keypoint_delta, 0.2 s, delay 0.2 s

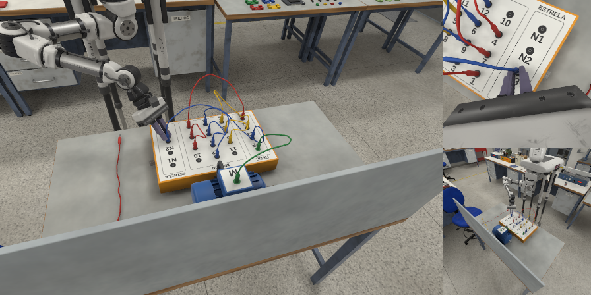R -162 658 643, 47 83 -31, -54 0 -84, 11. Base. Camera 746, 4 74 67, 100 -5 0

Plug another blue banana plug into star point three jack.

R500513500493500490504500508 B500500500
